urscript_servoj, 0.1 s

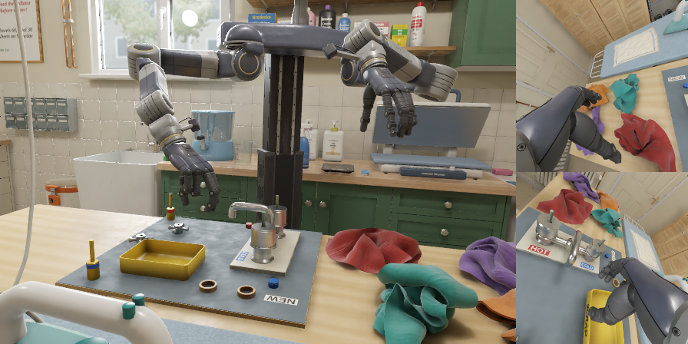R joints 85 87 -116 85 -55 40 117, 437 -401 132, 0 0 -100, 75 66 0, 58, tips 15 13 124, 24 86 126, 6 86 125, -10 40 65, -21 39 58. L joints 10 82 -73 86 45 -94 67, 546 -17 310, 0 0 -100, -100 0 0, 96, tips 15 12 123, 21 -106 124, 4 -106 125, -13 -107 122, -28 -104 102. Torso joints 720. Base. Camera 1223 -492 352, -94 28 -18, 28 96 3
servoj([1.4802, 1.5100, -2.0170, 1.4818, -0.9601, 0.7040, 2.0360]) # right
rq_move(101) # right
set_thumb([0.015, 0.013, 0.124]) # right
set_index([0.024, 0.086, 0.126]) # right
set_middle([0.006, 0.086, 0.125]) # right
set_ring([-0.010, 0.040, 0.065]) # right
set_little([-0.021, 0.039, 0.058]) # right
servoj([0.1759, 1.4229, -1.2716, 1.5089, 0.7806, -1.6352, 1.1746]) # left
rq_move(0) # left
set_thumb([0.015, 0.012, 0.123]) # left
set_index([0.021, -0.106, 0.124]) # left
set_middle([0.004, -0.106, 0.125]) # left
set_ring([-0.013, -0.107, 0.122]) # left
set_little([-0.028, -0.104, 0.102]) # left
set_torso([0.720])
set_base([0.000, 0.000, 0.0000])

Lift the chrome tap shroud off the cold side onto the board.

servoj([1.3565, 1.5619, -2.0336, 1.5270, -0.9857, 0.6147, 2.1999]) # right
rq_move(86) # right
set_thumb([0.015, 0.007, 0.124]) # right
set_index([0.024, 0.086, 0.125]) # right
set_ring([-0.010, 0.040, 0.066]) # right
set_little([-0.021, 0.039, 0.060]) # right
servoj([0.1775, 1.4188, -1.2751, 1.5101, 0.7773, -1.6311, 1.1762]) # left
set_torso([0.722])
set_base([0.000, 0.000, 0.0001])
